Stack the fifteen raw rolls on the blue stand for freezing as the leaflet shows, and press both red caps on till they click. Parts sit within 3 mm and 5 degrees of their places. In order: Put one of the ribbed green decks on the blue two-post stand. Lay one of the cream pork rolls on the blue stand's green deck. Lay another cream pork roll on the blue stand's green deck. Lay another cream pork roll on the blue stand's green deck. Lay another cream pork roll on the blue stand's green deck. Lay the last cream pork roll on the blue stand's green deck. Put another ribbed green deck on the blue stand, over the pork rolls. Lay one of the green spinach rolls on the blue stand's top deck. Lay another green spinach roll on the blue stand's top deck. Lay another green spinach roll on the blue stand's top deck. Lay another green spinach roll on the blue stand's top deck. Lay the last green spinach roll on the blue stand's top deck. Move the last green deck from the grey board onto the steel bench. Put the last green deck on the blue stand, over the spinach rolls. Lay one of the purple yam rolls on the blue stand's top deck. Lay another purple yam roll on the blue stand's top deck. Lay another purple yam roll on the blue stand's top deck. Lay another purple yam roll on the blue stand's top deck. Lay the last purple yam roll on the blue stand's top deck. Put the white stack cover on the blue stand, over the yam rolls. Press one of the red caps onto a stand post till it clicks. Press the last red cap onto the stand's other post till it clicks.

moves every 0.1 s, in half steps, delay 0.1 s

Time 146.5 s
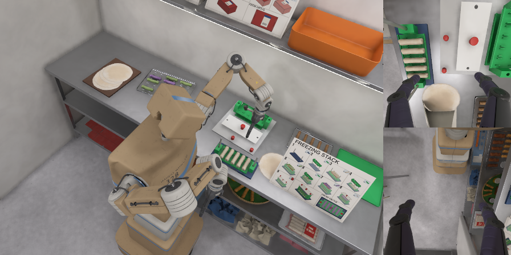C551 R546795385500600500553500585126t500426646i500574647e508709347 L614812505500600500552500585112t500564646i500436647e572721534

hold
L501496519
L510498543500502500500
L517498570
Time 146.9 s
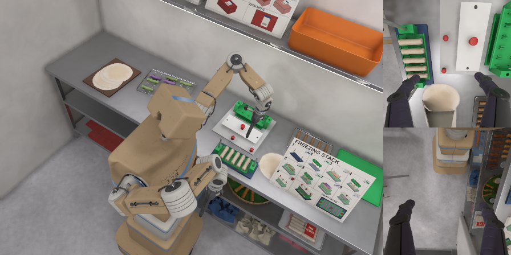C551 R546795385500600500553500585126t500426646i500574647e508709347 L614812506500600500552500585112t500564646i500436647e572721534

L524498593500502500500
L526496606501504498500
L528496611
L531498618503504499500
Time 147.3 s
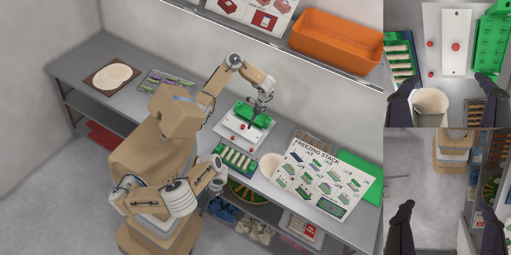C551 R546795385500600500553500585126t500426646i500574647e508709347 L620812524499600499554501584112t500564646i500436647e569723537

L530504615
L529518612503502499500
L526536601502504497500
L517554577
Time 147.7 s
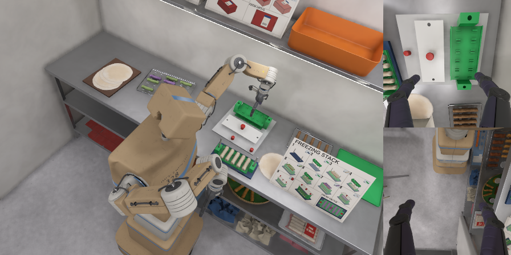C551 R546795385500600500553500585126t500426646i500574647e508709347 L627814548499600499556501583112t500564646i500436647e574726536

L509564547
L504556525503502499500
L500538512
L498520503
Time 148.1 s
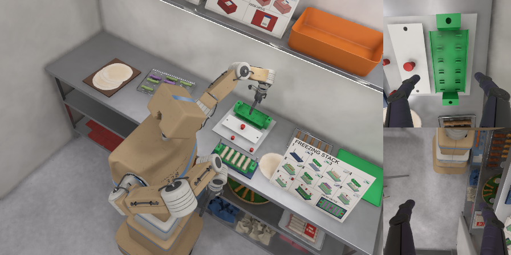C551 R546795385500600500553500585126t500426646i500574647e507709347 L630826560499600499558501582112t500564646i500436647e581737536

L497510501
L496504500
hold
L497498498
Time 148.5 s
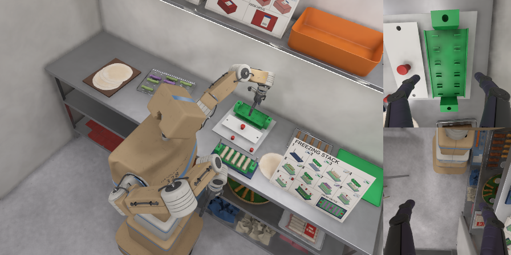C551 R546795385500600500553500585126t500426646i500574647e508709347 L630830561500600500558500582112t500564646i500436647e581739536

hold
hold
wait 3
L494496499
L492496498
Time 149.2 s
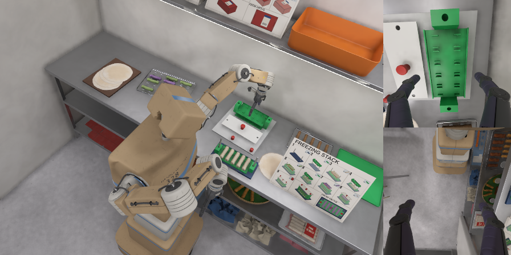C551 R546795385500600500553500585126t500426646i500574647e508709347 L630830561500600500558500582112t500564646i500436647e581739536

hold
hold
hold
L496514500
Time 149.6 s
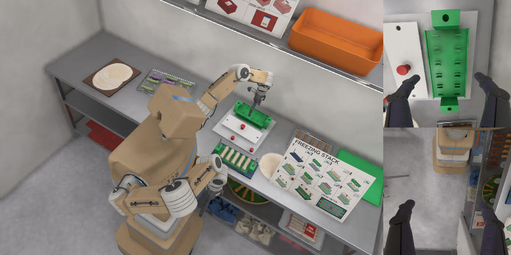C551 R546795385500600500553500585126t500426646i500574647e508709347 L630830561500600500558500582112t500564646i500436647e581739536

L496534500
L497540501
L498536499
L495528497
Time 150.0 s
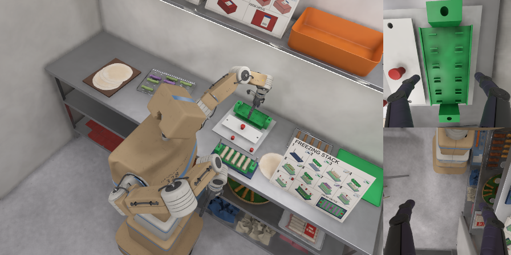C551 R546795385500600500553500585126t500426646i500574647e508709347 L630837561499600500558500582112t500564646i500436647e582743537

L494520499499500497500
hold
hold
L497496498
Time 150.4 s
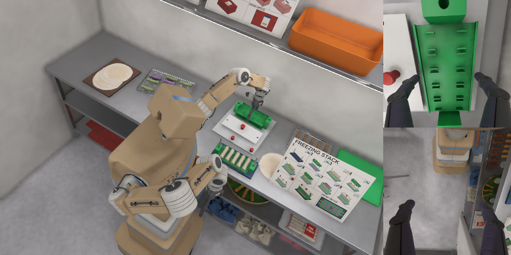C551 R546795385500600500553500585126t500426646i500574647e508709347 L630842561500600500558500582112t500564646i500436647e583746537

hold
hold
Lt500495500i500505500
Li500502500
Lt500495501i500508501
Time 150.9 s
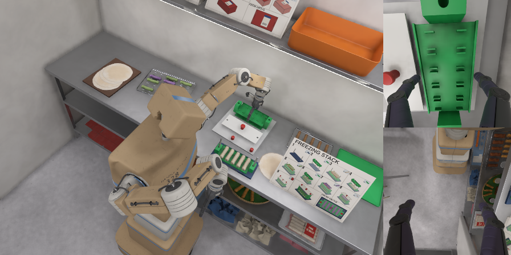C551 R546795385500600500553500585126t500426646i500574647e508709347 L630842561500600500558500582107t500562646i500438647e583746537

Lt500493500i500504500
Lt500503500
Lt500502500
Lt500497501i500510501
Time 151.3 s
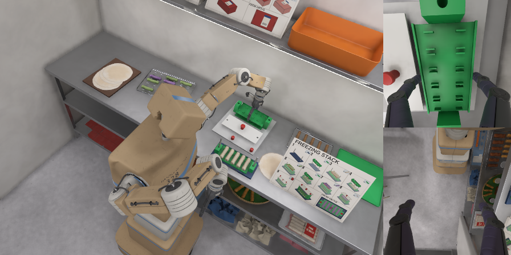C551 R546795385500600500553500585126t500426646i500574647e508709347 L630842561500600500558500582103t500560646i500441647e583746537

Lt500490501i500516501
Lt500489501i500517501
Lt500487500i500519500
L494492499
L495480497
L497464498t500487501
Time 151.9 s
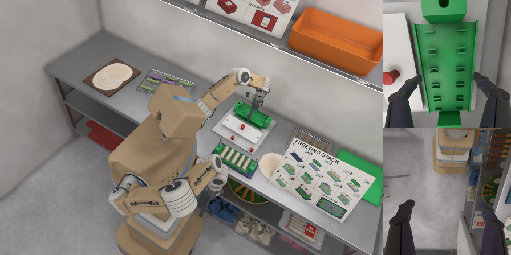C551 R546795385500600500553500585126t500426646i500574647e508709347 L630842561500600500558500582098t500559646i500444647e583746537

L495436497
L492412490
L479408460
L466422424500498500500
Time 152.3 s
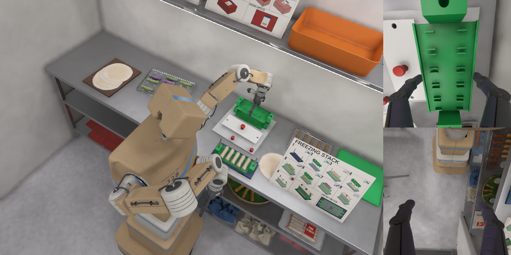C551 R546795385500600500553500585126t500426646i500574647e507709347 L630830561501600500558500582098t500559646i500444647e580739537

L455444399
L447464388501498503500e460462509
L446476383e473472503
L450480383499498502500
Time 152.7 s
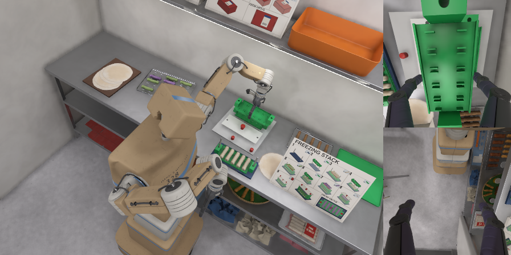C551 R546795385500600500553500585126t500426646i500574647e508709347 L622818541501600501557499582098t500559646i500444647e570728540

L450480380497496501500
L450478380
L449478377499498502500
L450480380498498503500
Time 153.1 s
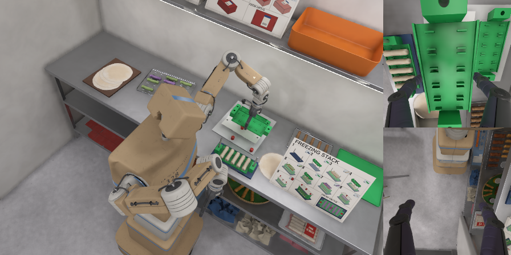C551 R546795385499600500553500585126t500426646i500574647e508709347 L613815517502600501555498584098t500559646i500444647e567724540

L450480380496498502500
L449482385497498501500
L453484394497498501500
L460484407496498502500
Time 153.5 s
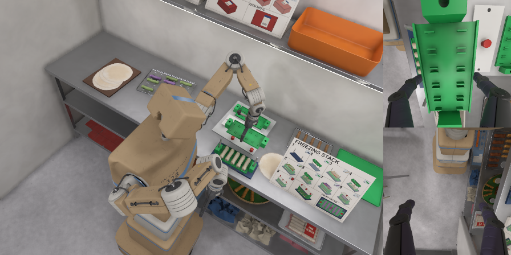C551 R546795385500600500553500585126t500426646i500574647e508709347 L603811492501600501554498584098t500559646i500444647e573719532

L469488431
R497498501 L478492455
L486494476
hold
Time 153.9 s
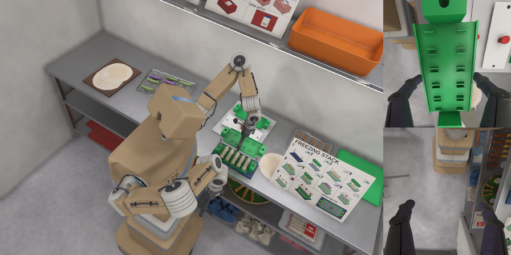C551 R546795385500600500553500585126t500426646i500574647e508709347 L597809478501600501553499585098t500559646i500444647e576713522

hold
hold
hold
hold
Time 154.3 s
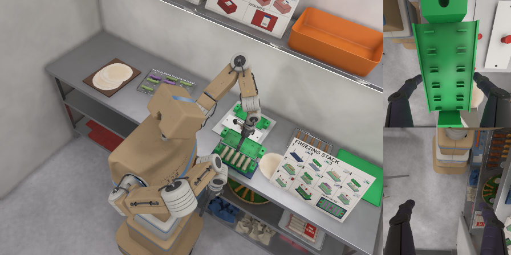C551 R546795385500600500553500585126t500426646i500574647e508709347 L596809477500600500553500585098t500559646i500444647e576713522

L500498500
hold
L498496499
hold
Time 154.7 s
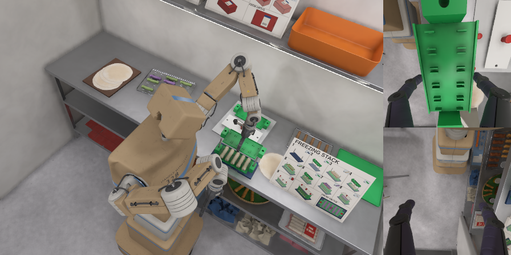C551 R546795385500600500553500585126t500426646i500574647e508709347 L597809477500600500553500585098t500559646i500444647e577714522

hold
hold
B497493500
B491482500
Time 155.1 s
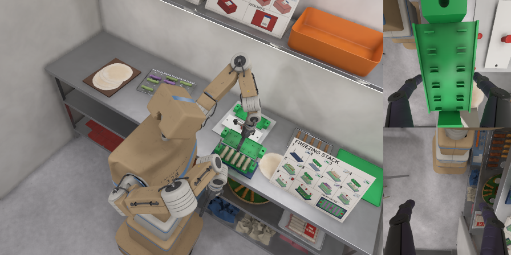C551 R546795385500600500553500585126t500426646i500574647e508709347 L597809476500600500553500585098t500559646i500444647e577713522

B484470500
B479460499
B476454499
B476453499
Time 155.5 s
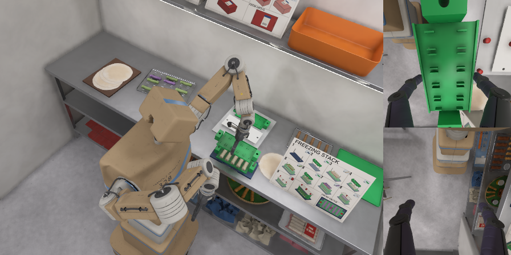C551 R535795379500600500553500585126t500426646i500574647e496708339 L586809470500600500553500585098t500559646i500444647e565713515

B477456500
B480462500
B486473499
B493486499
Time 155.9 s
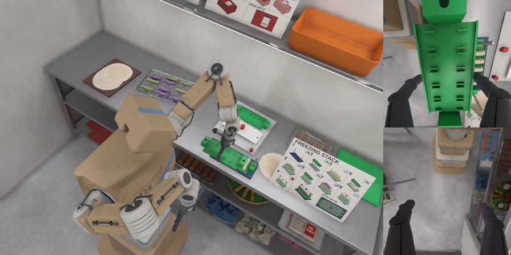C551 R517795368500600500553500585126t500426646i500574647e479709330 L568809459500600500553500585098t500559646i500444647e548714504

hold
hold
hold
hold
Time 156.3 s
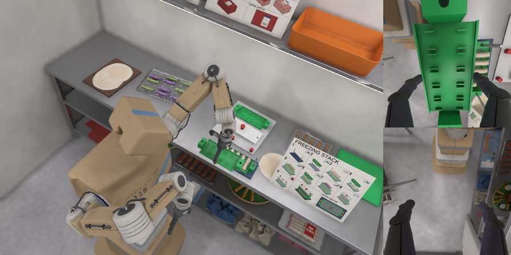C551 R514796366499600500553500585126t500426646i500574647e475709328 L565809457500600500553500585098t500559646i500444647e545714502

hold
hold
hold
hold
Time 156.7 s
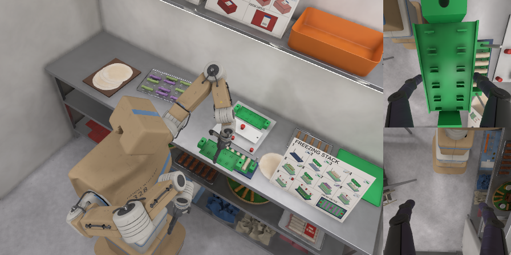C551 R514795366500600500553500585126t500426646i500574647e475709328 L565809457500600500553500585098t500559646i500444647e545713502

hold
hold
L497504501
L496512502500498500500
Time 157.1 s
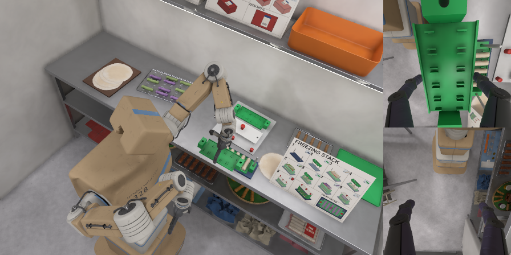C551 R514795366500600500553500585126t500426646i500574647e475709328 L565809457500600500553500585098t500559646i500444647e545714502

L496512502
L496506502
L497502501
L496500500
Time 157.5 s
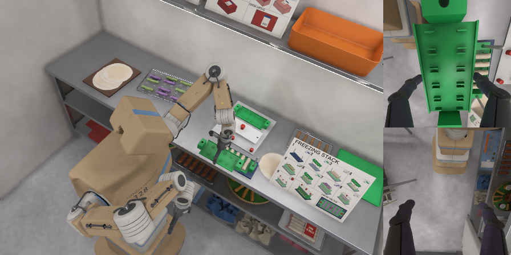C551 R514795366500600500553500585126t500426646i500574647e475709328 L565812457500600500552500585098t500559646i500444647e546715502

L497498498
hold
hold
hold
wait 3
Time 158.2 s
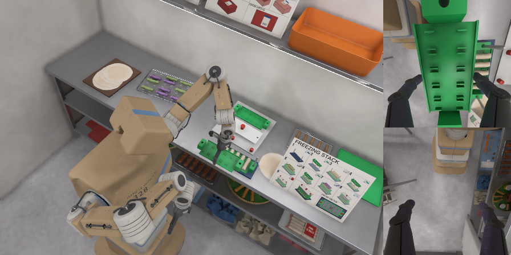C551 R514795366500600500553500585126t500426646i500574647e475709328 L565813457500600500552500585098t500559646i500444647e547715502

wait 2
L513498510
L533498524
L557498540
L575498550
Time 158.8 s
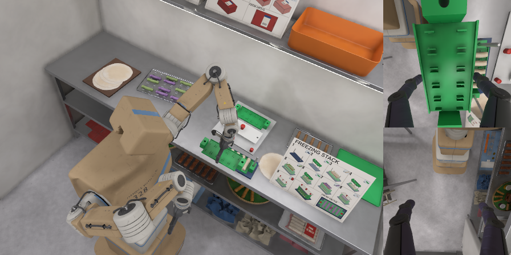C551 R514795366500600500553500585126t500426646i500574647e475709328 L570813461500600500553501585098t500559646i500444647e547716504

L586498559499500497500
L586498559
L570502550
L554506538
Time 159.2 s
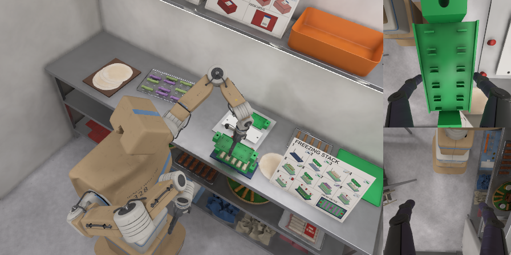C551 R514795366500600500553500585126t500426646i500574647e475709328 L588814473500600498552501585098t500559646i500444647e548720506

L532510521
L513514510
L501516503
L497514501
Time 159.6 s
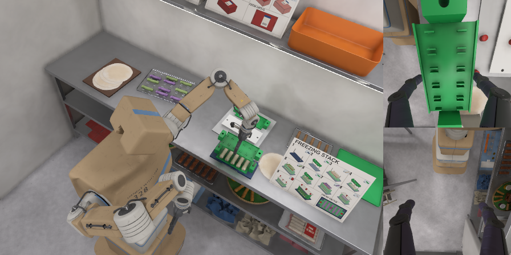C551 R514795366500600500553500585126t500426646i500574647e475709328 L594817477500600499552501585098t500559646i500444647e551722504

L497512498
L497512498
hold
hold
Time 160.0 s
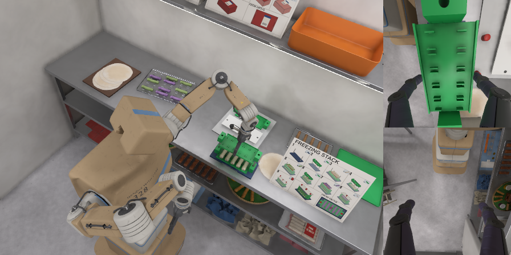C551 R514795366500600500553500585126t500426646i500574647e475709328 L594821477501600499553500585098t500559646i500444647e552724504

hold
hold
hold
L498516499
L498538499
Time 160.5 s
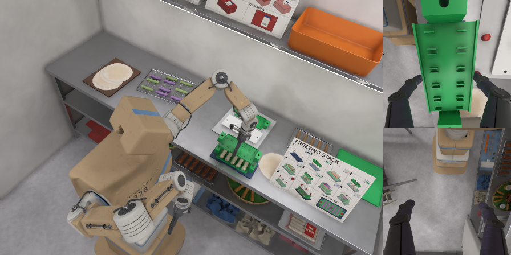C551 R514795366500600500553500585126t500426646i500574647e475709328 L594821477501600499553500585098t500559646i500444647e552724504

L496554500
L496558500
L496554500
L497546501t500486501i500517500
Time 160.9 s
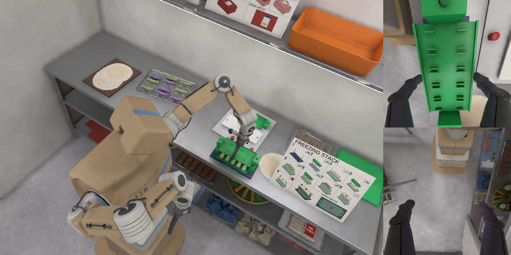C551 R514795366500600500553500585126t500426646i500574647e475709328 L594832477500600499553500585098t500559646i500444647e556730504

L497534501
L497520498
L497506498
hold
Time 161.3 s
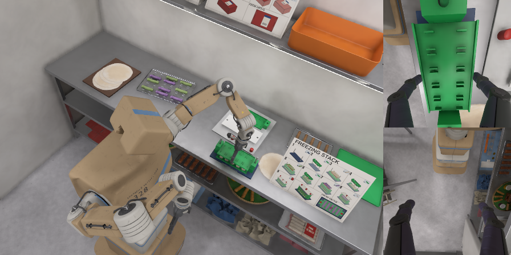C551 R514795366500600500553500585126t500426646i500574647e475709328 L595840477500600499552500585099t500559646i500443646e559734503

hold
Lt500493501i500509501
Lt500499500i500500501
Lt500502500i500498500
L496498500t500504500i500496500
Lt500506500i500493500
Lt500505500i500494500
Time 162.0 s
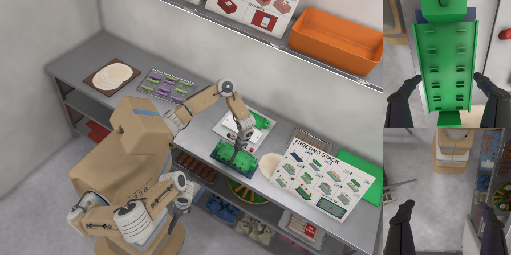C551 R514795366500600500553500585126t500426646i500574647e475709328 L594841477501600499553500585104t500561646i500441647e559734503

Lt500502500i500497500
Lt500499500
L498484499
L498464499
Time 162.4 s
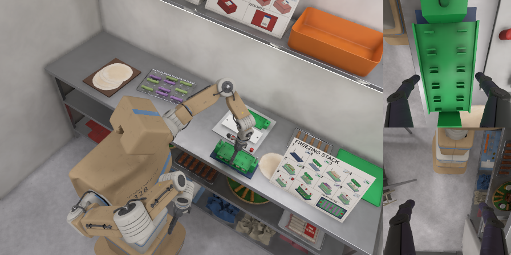C551 R514795366500600500553500585126t500426646i500574647e475709328 L594841477501600499553500585113t500565646i500436647e559734503

L497436501
L496410500
L490398510502492501500
L480406530502478501500
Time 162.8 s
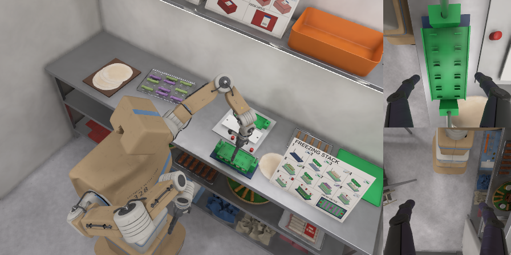C551 R514795366500600500553500585126t500426646i500574647e475709328 L595829477501600499553500585112t500564646i500436647e555729505

L468432555501462503500
L456464576501448503500
L451484585502440501500e444508556
L447492587502438501500e439498545
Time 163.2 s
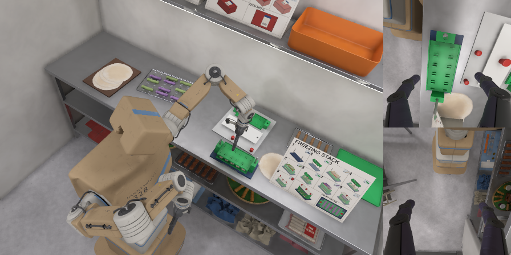C551 R514795366500600500553500585126t500426646i500574647e475709328 L589815487501600499530501595112t500564646i500436647e544725514

L447492587502436501500e437494540
L445492586502436501500e439496534
L447492587502438501500e441494526
L447494587501438503500
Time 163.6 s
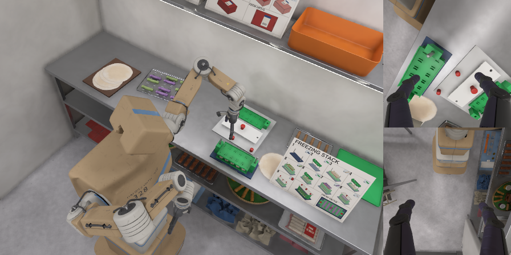C551 R514795366500600500553500585126t500426646i500574647e475709327 L579814506501600499484501599112t500564646i500436647e529724524

L448494585501438503500
L447492587502438501500
L449492588502438501500
L449492588502438501500
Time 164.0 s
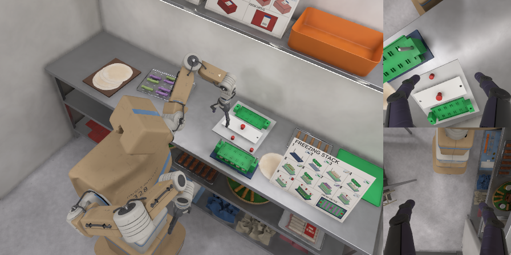C551 R514795366500600500553500585126t500426646i500574647e475709327 L568813525501600499442501582112t500564646i500436647e516723528

L454492580502444501500
L457492570502450501500
L466494554502460501500
L475494539502472501500
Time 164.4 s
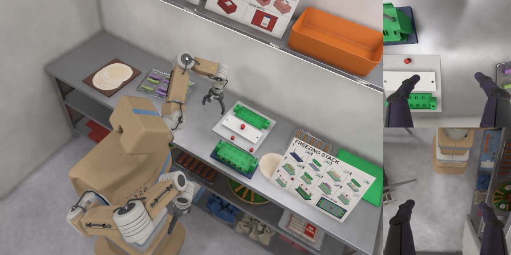C551 R514795366500600500553500585126t500426646i500574647e475709327 L559812542500600499414500551112t500564646i500436647e508723530

L485496521502484501500
hold
L496496500
L497496498
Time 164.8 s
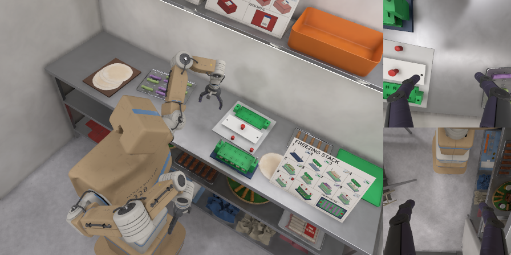C551 R514795366500600500553500585126t500426646i500574647e475709327 L555812548500600500407500538112t500564646i500436647e506723530

hold
B498501500
B492504500
B484508500
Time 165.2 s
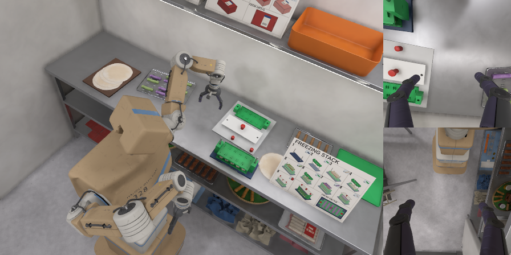C551 R514795366500600500553500585126t500426646i500574647e475709328 L555811548500600500407499538112t500564646i500436647e506723530

B475512501
B467515501
B461519501
B455522501
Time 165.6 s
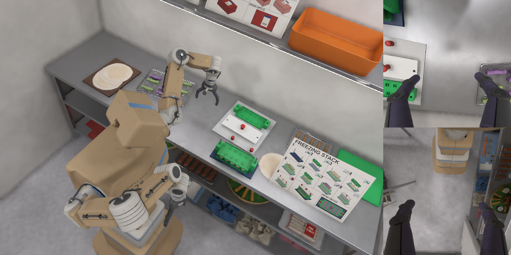C551 R508795376500600500553500585126t500426646i500574647e469709337 L549812557500600500407500538112t500564646i500436647e500723539

B451524501
B447525501
B446526501
B447526502
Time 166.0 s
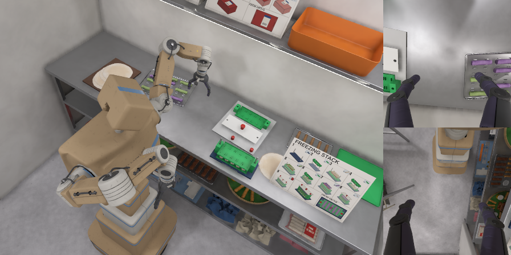C551 R496795395500600500552500585126t500426646i500574647e457709356 L537812577499600500407499538112t500564646i500436647e487723559

B448525502
B451524501
B455522501
B462519501
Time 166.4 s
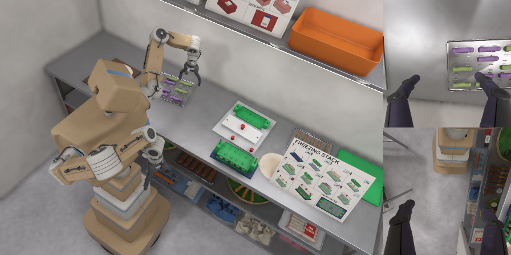C551 R483795416500600500552500585126t500426646i500574647e445709377 L523812598500600500407500537112t500564646i500436647e474723580

B469515501
B476511500
B484507500
hold
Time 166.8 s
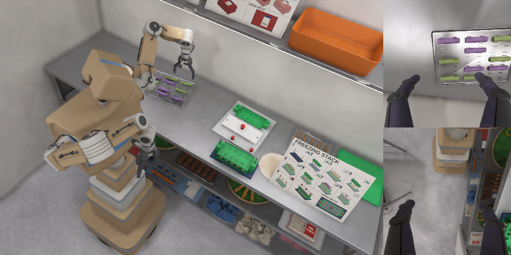C551 R475795429500600500552500585126t500426646i500574647e437709389 L514812611500600500407500537112t500564646i500436647e465723592

hold
hold
hold
hold
